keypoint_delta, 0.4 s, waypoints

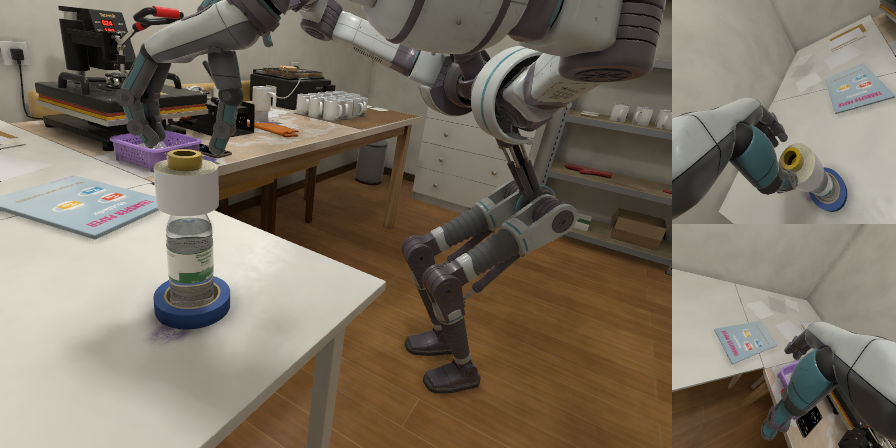R -232 31 1088, 0 100 0, -98 0 -20, 119, tips 21 -14 152, 30 130 154, 6 130 155. L -180 139 543, -9 100 0, 100 9 2, 58, tips 21 -19 153, 30 -97 155, 6 -97 155. Camera 410, 4 41 91, 99 -10 0

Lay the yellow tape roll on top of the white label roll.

R500500501 L568466517505501501496500501t500501500i500500500m500500500
